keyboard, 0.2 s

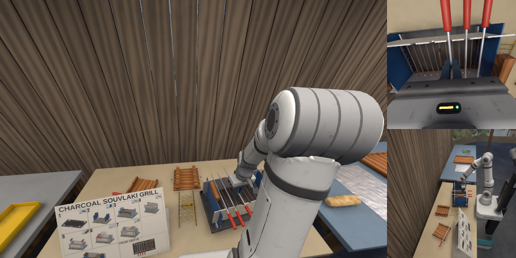R 221 612 375, 0 100 0, -97 0 -24, 5. Base. Camera 800, 0 54 84, 100 0 0

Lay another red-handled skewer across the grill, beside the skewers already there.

> f13 w2 x5
